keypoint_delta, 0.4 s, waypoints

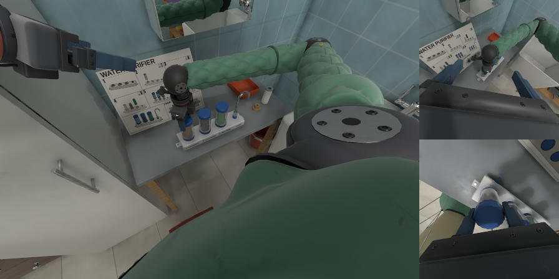R -99 526 431, 0 100 0, 25 0 97, 57. L -191 161 290, 40 59 70, 87 0 -49, 110. Camera 664, 0 84 55, 100 0 0

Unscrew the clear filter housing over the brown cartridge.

R501499499495501485505501513 L500500500500500499500500499
